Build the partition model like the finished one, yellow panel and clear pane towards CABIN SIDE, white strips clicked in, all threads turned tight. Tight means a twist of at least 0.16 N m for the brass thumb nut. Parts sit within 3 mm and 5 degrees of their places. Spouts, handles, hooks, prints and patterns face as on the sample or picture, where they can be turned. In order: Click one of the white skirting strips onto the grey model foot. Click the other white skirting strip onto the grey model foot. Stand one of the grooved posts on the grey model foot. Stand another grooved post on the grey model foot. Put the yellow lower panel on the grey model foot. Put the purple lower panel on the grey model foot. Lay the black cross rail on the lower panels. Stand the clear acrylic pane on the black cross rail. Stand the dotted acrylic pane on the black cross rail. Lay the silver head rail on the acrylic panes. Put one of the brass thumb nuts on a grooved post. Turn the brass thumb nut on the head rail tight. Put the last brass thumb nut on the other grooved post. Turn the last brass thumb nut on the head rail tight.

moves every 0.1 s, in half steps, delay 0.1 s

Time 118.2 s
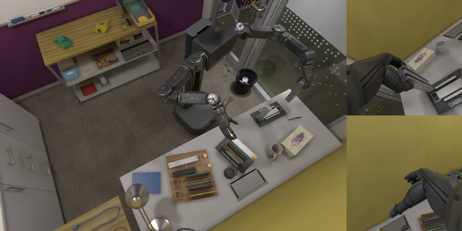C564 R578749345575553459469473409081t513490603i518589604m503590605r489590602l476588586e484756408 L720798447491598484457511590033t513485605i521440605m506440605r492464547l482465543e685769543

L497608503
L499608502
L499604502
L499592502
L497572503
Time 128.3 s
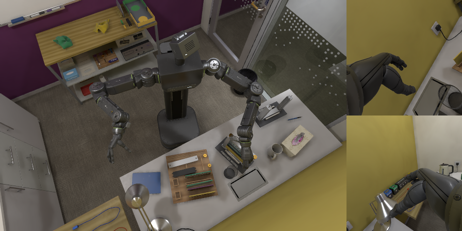C564 R422749313540553425424474441081t513490603i518589604m503590605r489590602l476588586e379755418 L594809312510593465502535594055t513494605i520427606m506427605r492466555l482467550e620776420

B510456450
B509463458
B508471467
B506480478
B503489488
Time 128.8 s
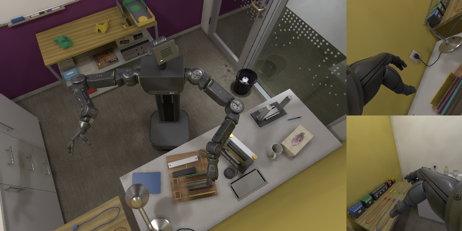C564 R374749322526553419414474455081t513490603i518589604m503590605r489590602l476588586e350755432 L544809291504593464518535592055t513494605i520427606m506427605r492466555l482467550e588776392

hold
hold
hold
hold
hold
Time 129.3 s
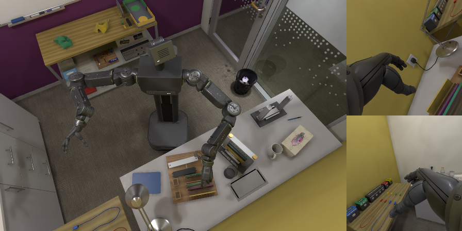C564 R370748324524553418414473457081t513490603i518589604m503590605r489590602l476588586e347755434 L539809289503593464520535592055t513494605i520427606m506427605r492466555l482467550e584776389

hold
hold
hold
hold
hold
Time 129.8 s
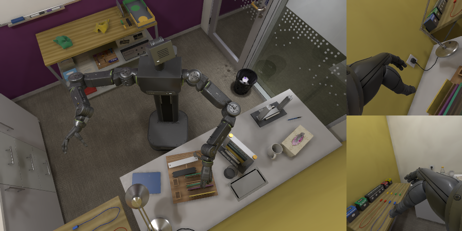C564 R369749324524553419414473457081t513490603i518589604m503590605r489590602l476588586e347755435 L538809289503593464520535592055t513494605i520427606m506427605r492466555l482467550e584776389

hold
L502500494502494501500t500499500m500502500
L505500484502486504500t500493500i500506500m500508500
L508506471505476507500t500489500i500510500m500512500
L510514462506470508500t500489500i500510500m500512500
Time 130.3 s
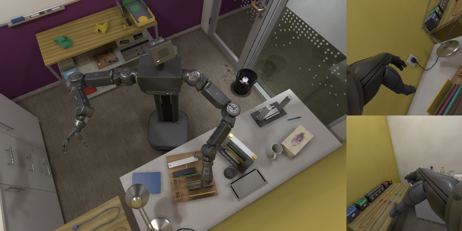C564 R369749324524553419414473457081t513490603i518589604m503590605r489590602l476588586e347755434 L538809288503593464518534592053t513494605i520427606m506429605r492466555l482467550e583776388

L511530455508466509500t500490500i500511500m500513500
L512548453508464509500t500490500m500506500
L511572458508468509500t500496500i500508500m500505500
L511592468505474507500t500495500
L508604481505482504500t500496499i499504499m500504499
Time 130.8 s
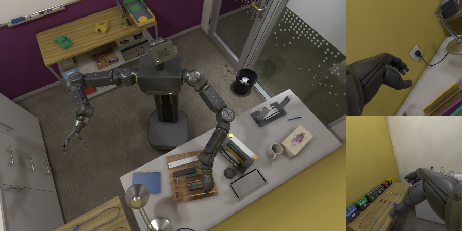C564 R369749323524553419414473457081t513490603i518589604m503590605r489590602l476588586e347755434 L540817278504596471493529595021t513477605i520444606m506445606r492466555l482467550e574780380

L505608491502488501500t501485495i498509497m499508497r500500499l500499498
L503608497t500499500i500501500m499500500r500500501l501500500e461540494
L502606501m500498501r500500501e463538495
L502604504t499506502l500500501
L502600504
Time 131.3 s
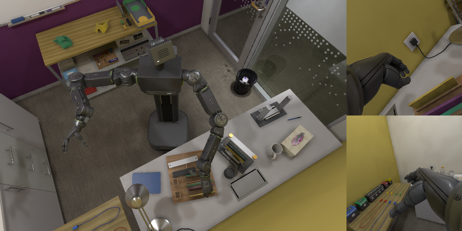C564 R369749324524553419414473457081t513490603i518589604m503590605r489590602l476588586e347756435 L541839275505596473484527595010t513472604i520449605m505449605r492466556l483467550e565789378

L502588504m500499500
L502568504
L500540503
L500520503
hold
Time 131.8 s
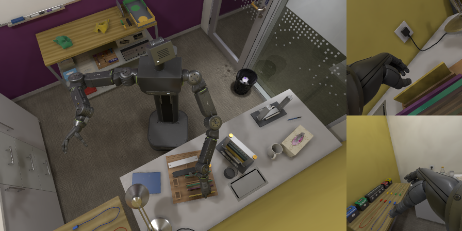C564 R369749323524553419414473457081t513490603i518589604m503590605r489590602l476588586e347756434 L541856276505596473484527595014t512474604i520448606m505447605r492466556l482467550e557795378

hold
hold
L502516504
L502534504500500503500
L501546506
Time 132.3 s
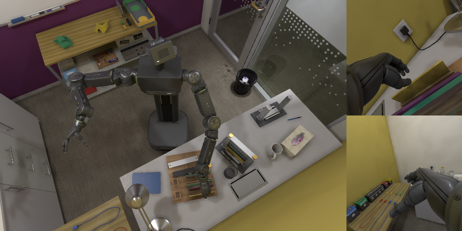C564 R369749324524553418414473457081t513490603i518589604m503590605r489590602l476588586e347756435 L542859276505596473484527595014t512474604i520448606m505447605r492466556l482467550e556796378

L502544504
L499530504
hold
hold
hold
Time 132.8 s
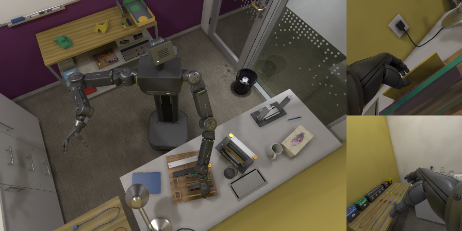C564 R369749323524553419414474457081t513490603i518589604m503590605r489590602l476588586e347756434 L541866276504596473484527595014t512474604i520448606m505447605r492466556l482467550e550799377

hold
Lt500495500i500506500m500505500
hold
Lt500495500i500507500m500505500
Lt500495500i500507499m500506500
Lt500500499i500502499m500506500
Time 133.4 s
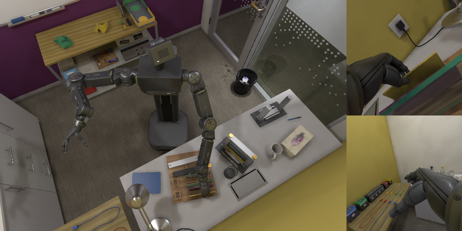C564 R369749324524553419414473457081t513490603i518589604m503590605r489590602l476588586e347756435 L541866276504596473484527595005t512470605i521453606m505452606r492466556l482467550e550799377

Lt500497499i499504499m500501499
Lt501491497i498505498m500501498r500500499l500500499
Lt501485495i498507498m500503497r500500497l500500498
Lt502484494i498508497m499506497l501500498
Lt502485495l501500498
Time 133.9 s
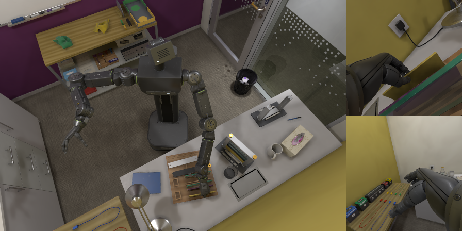C564 R369749323524553419414473457081t513490603i518589604m503590605r489590602l476588586e347756434 L541866276504596473484527595002t512469604i520455606m506454605r492466554l482467549e550799377

Lt502486495r500500498l501499498
Lr500500498
hold
Lr500500498l500500498
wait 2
L503484503r499500498l500500498
L502468501
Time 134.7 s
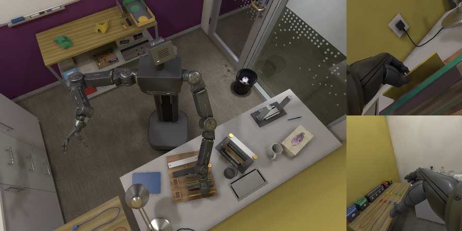C564 R369749324524553419414473457081t513490603i518589604m503590605r489590602l476588586e347756435 L541866276504596473484527595002t512469604i521455606m505454605r492466550l482466545e550799377

L503452503
L500440503t501486495r500499499l500499499
L502420504e547466502
L500398503e551456500
L500378503e552448499
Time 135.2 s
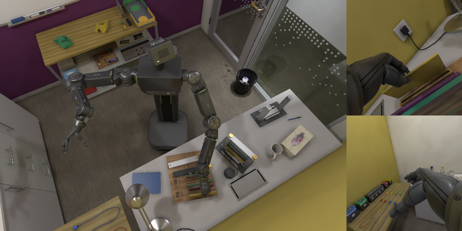C564 R369749324524553419414473457081t513490603i518589604m503590605r489590602l476588586e347756435 L542856276504596473484527595002t512469604i521456606m505454605r492465548l482465543e557796378

L500368503e548448498
L500362503t502486495r500499499e541446497
L500360503e533444494
L502360501e526444493
L502360504500502500500e522444492
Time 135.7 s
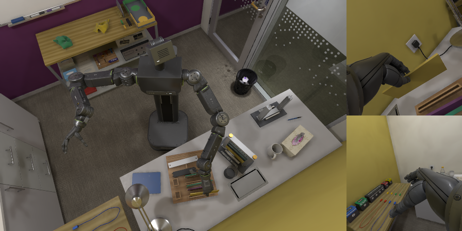C564 R369749324524553418414473457081t513490603i518589604m503590605r489590602l476588586e347755435 L541830276504596473484527595002t512469604i521456606m505454605r492464547l482465543e568785378

L505362507500506500500e522444495
L511364514501512498500e527444502
L520376526501522498500e538446513
L529392537503532497500
L537422543504540498500
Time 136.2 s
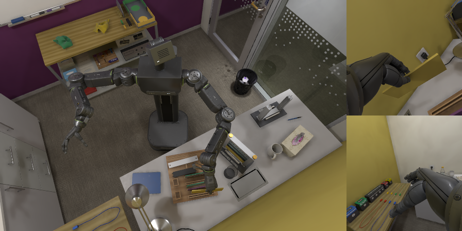C564 R369749323524553419414474457081t513490603i518589604m503590605r489590602l476588586e347755435 L543802277503596473490527596002t512469604i521456606m505454605r492464547l482465543e574773379

L539450544504542498500
L534474538504536498500
L526488529501528498500
L516494518
L507498511500508500500
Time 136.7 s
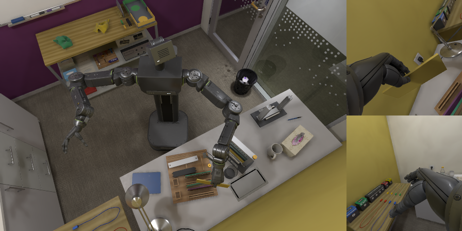C564 R369749324524553418414473457081t513490603i518589604m503590605r489590602l476588586e347755435 L549791285498597475516525596002t512469604i521456606m505454605r492464547l482465543e584768386

hold
hold
hold
hold
B499503506
B497508516
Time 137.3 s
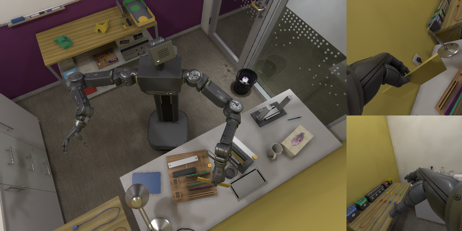C564 R369749324524553419414473457081t513490603i518589604m503590605r489590602l476588586e347755435 L550791286498597475519525595002t512469604i521456606m505454605r492464547l482465543e585768387

B494514528
B491520539
B489525549
B487529558
Lt503486495i497509496 B485532565
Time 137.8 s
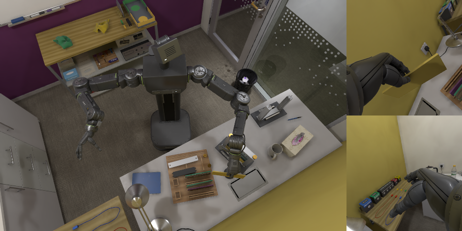C564 R389749316532553421418474449081t513490603i518589604m503590605r489590602l476588586e359755423 L572791297500597475510524596002t512469604i521456606m505454605r492464547l482465543e601768404

B483535571
B482537576
B482538579
B482539579
L500498503 B482539578
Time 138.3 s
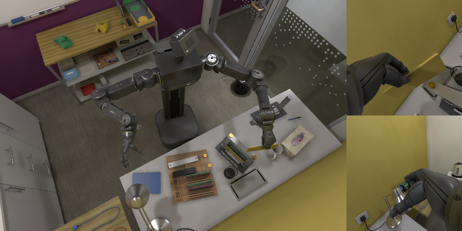C564 R453749308553553434436474428081t513490603i518589604m503590605r489590602l476588586e391755402 L635791341507597476482525595002t512469604i519456606m505454605r492464547l482465543e630768448

B482537576
Li499508497 B483534571
B485532565
B487528557
B489524548
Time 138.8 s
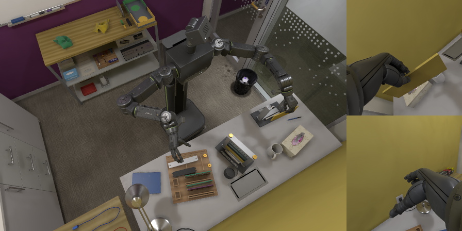C564 R515748317569553450458473413081t513490603i518589604m503590605r489590602l476588586e429755391 L681791399513597479457525587002t512469604i521456606m505454605r492464547l482465543e646768500

B491519538
B494514528
B497508516
hold
hold
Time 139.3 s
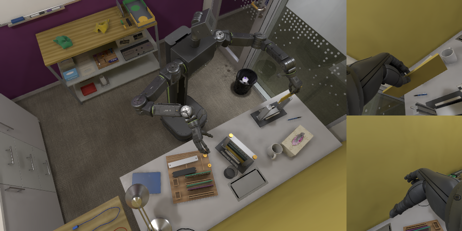C564 R542748327575553460469473409081t513490603i518589604m503590605r489590602l476588586e447755389 L696791430516597481446525580001t512469604i521456606m505454605r492464547l482465543e649768525

hold
hold
hold
hold
hold
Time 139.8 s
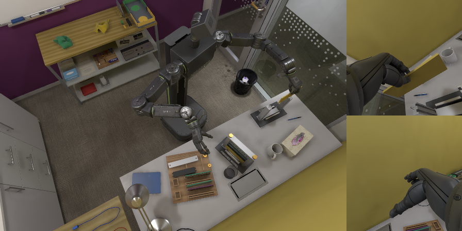C564 R542749326575553460469474409081t513490603i518589604m503590605r489590602l476588586e447755389 L695791429516597481446525580001t512469604i521456606m505454605r492464547l482465543e649768525

hold
hold
hold
hold
hold
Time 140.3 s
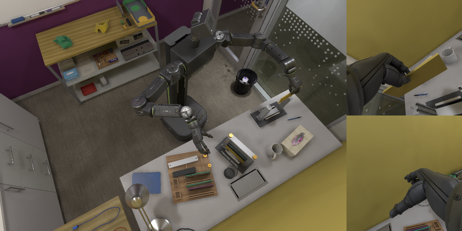C564 R542749327575553460469473409081t513490603i518589604m503590605r489590602l476588586e447755389 L696791429516597481446525580001t512469604i521456606m505454605r492464547l482465543e649768525

L494506513506506502500
L491518524510510503500
L489548530513512506500
L490576525512510504500
L493586518507508504500
L496576512
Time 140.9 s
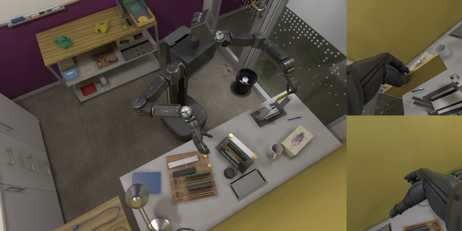C564 R542749327575553460469473409081t513490603i518589604m503590605r489590602l476588586e447755389 L694796432513598486449519584001t512469604i521456606m505454605r492464547l482465543e648769527

L498548506
L497524503
hold
hold
hold
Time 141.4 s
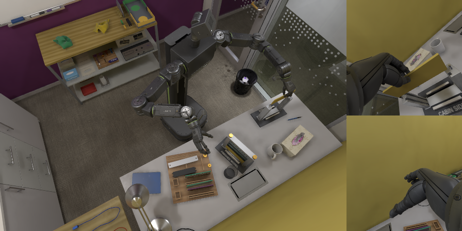C564 R542749327575553460469473409081t513490603i518589604m503590605r489590602l476588586e447755389 L694808434511599488452516586001t512469604i521456606m505454605r492464547l482465543e647773528

Li497509496l501501501
hold
hold
Li498506498l501501501
hold
hold
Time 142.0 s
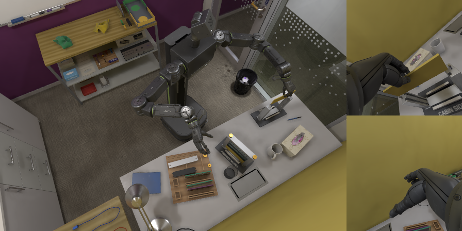C564 R542749327575553460469473409081t513490603i518589604m503590605r489590602l476588586e447755389 L694808434511599488451516586001t512469604i521456605m505454605r492464547l483466544e647773528

hold
hold
hold
L499510504502500501500
L499522507503500503500
L499532507
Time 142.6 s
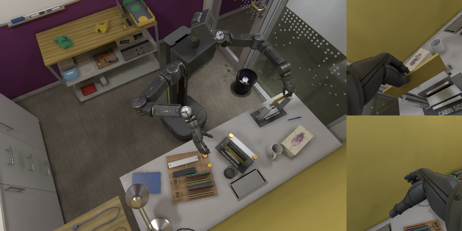C564 R542749327575553460469473409081t513490603i518589604m503590605r489590602l476588586e447755389 L694808434511599488451516586002t512469604i521456606m505454605r492464547l483467544e647773528

L498534506
L499528504502500501500
L497518503
L496510502
L494506501499500502500
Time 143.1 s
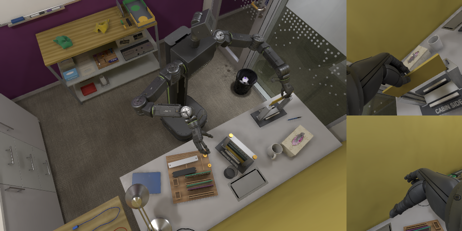C564 R542749327575553460469473409081t513490603i518589604m503590605r489590602l476588586e447755389 L694815435510599489451514586002t512469604i521456606m505454605r492464547l483467544e647775528

L497504500497500503500
L500504503496500505500
L503508503
L502510504499500504500
hold
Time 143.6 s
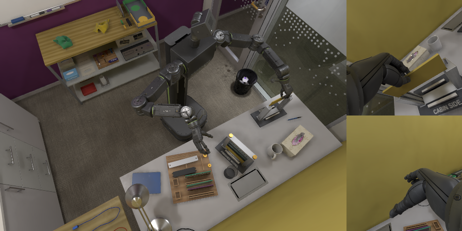C564 R542749327575553460469473409081t513490603i518589604m503590605r489590602l476588586e447755389 L694816435508599488451514586002t512469604i521456606m505454605r492464547l483467544e647776528

L499502502
hold
hold
hold
L499514502
L499534502
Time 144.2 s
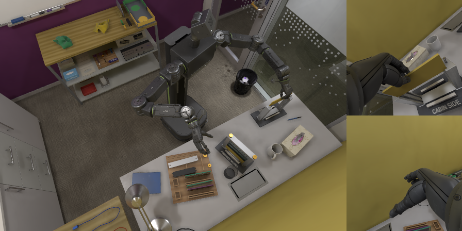C564 R542749327575553460469473409081t513490603i518589604m503590605r489590602l476588586e447755389 L694817435506599488451513586002t512469604i521456606m505454605r492464547l483467544e647776527

L497558503
L497574503e495522491
L499588504
L500600503
L499608502
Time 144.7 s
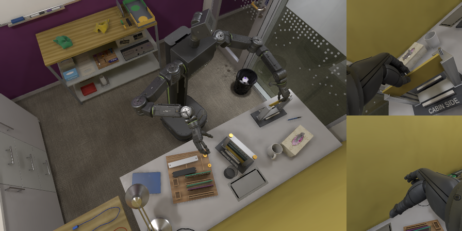C564 R542749327575553460469473409081t513490603i518589604m503590605r489590602l476588586e447755389 L694827435506599488451513586002t512469604i521456606m505454605r492464547l483467544e646780526

L497610503
L497606503
L497600503
L499580502
L497560503
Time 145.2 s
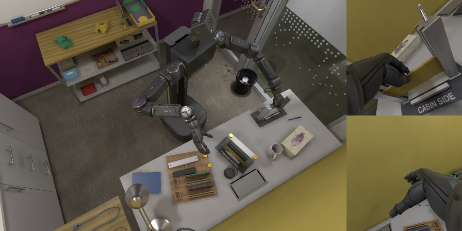C564 R542749327575553460469473409081t513490603i518589604m503590605r489590602l476588586e447755389 L694852435506599488451513586002t512469604i521456606m505454605r492464547l483467544e643789521

L497540503
L499528502
hold
L500506503
hold
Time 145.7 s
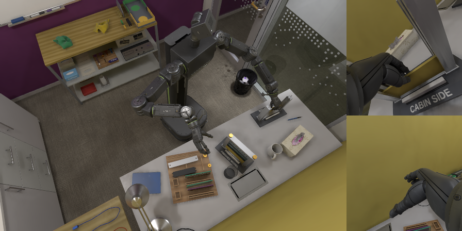C564 R542749327575553460469473409081t513490603i518589604m503590605r489590602l476588586e447755389 L694862435506599488451513586002t512469604i521456606m505454605r492464547l483467544e640794517

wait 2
Lt501493498i499503499m500503499l500501501
Lt501500500i500501500m500501500l500500501
Lt500501500i500499500m500499500l500499500
Lt500501500i500498500m500498500l500499500
Lt500501500i500497500m500497500
Lt500502500i500497500m500497500
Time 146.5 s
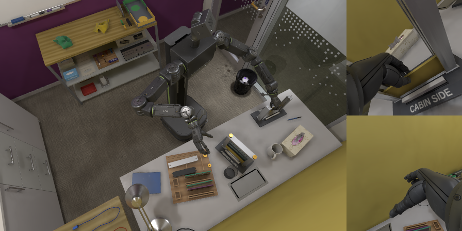C564 R542749327575553460469473409081t513490603i518589604m503590605r489590602l476588586e447755389 L694862435506599488451513586005t512471605i521455606m505453605r492464547l482467544e640794517

Lt500507500i500490500m500493500r500500502l500500501
Lt500505500i499491500r500501503l500500503
Lm500495500r500502506
hold
Lr500500503l500500501
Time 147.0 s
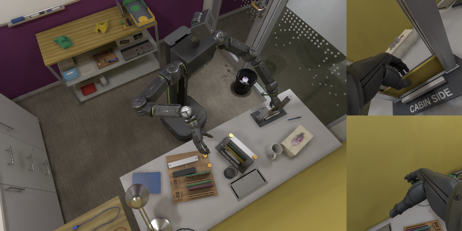C564 R542749327575553460469473409081t513490603i518589604m503590605r489590602l476588586e447755389 L694862435506599488451513586020t512477605i520444606m505445605r492466552l482467547e640794517

Li500500499r500500502l500500501
L497496500r500500502l500500501
L499494502l500500501
L499486502l500500501
L499474502
L499450502
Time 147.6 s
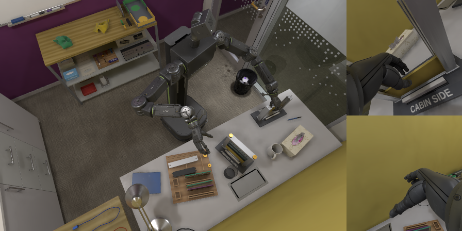C564 R542749327575553460469473409081t513490603i518589604m503590605r489590602l476588586e447755389 L694861435506599488451513586020t512477605i520444605m505444605r492466555l482467549e640793517

L497422503l501501501e518462528
L497394503e522450533
L497374503e523444535
L499364502e520444529
L499358502
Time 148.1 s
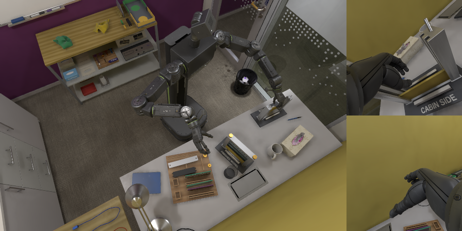C564 R542749327575553460469473409081t513490603i518589604m503590605r489590602l476588586e447755389 L694842435507599488451514586020t512477605i520444605m505444605r492466555l482468550e644786523

L498360499497498495500
L498366499493492489500
L500388497488486480500
L501420496485482475500
L502454494484480472500
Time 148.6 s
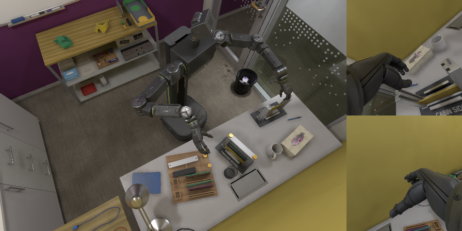C564 R542749327575553460469473409081t513490603i518589604m503590605r489590602l476588586e447755389 L694815434515598485448521583020t512477605i520444605m505444605r492466555l482468550e647776529

L501478493486484476500
L501490496488488483500
hold
hold
hold
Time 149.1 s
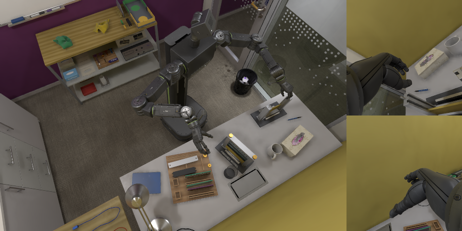C564 R542749327575553460469473409081t513490603i518589604m503590605r489590602l476588586e447755389 L695811433530593479444535575020t512477605i520444605m505444605r492466555l482468550e646777531

hold
hold
B500496494
B501490484
L496498499501500498500 B502483472
L491496495 B503476461
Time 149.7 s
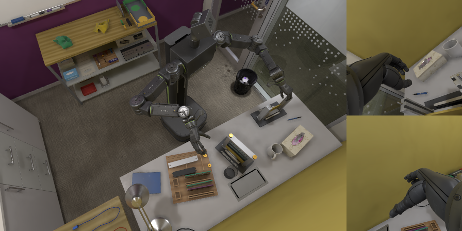C564 R536748325573553457467473410081t513490603i518589604m503590605r489590602l476588586e444755389 L692811426529593478446535577020t512477605i520444605m505444605r492466555l482468550e645777528

B503470451
B503464442
B502460434
B502456428
B503453424
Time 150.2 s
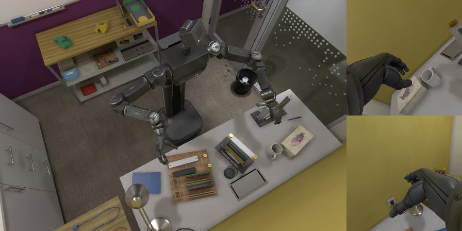C564 R492749313564553445451473417081t513490603i518589604m503590605r489590602l476588586e412755394 L665811385525593474461535585020t512477605i520444605m505444605r492466555l482468550e637777492

B503452422
B503452421
B502452422
B503453425
B503457430
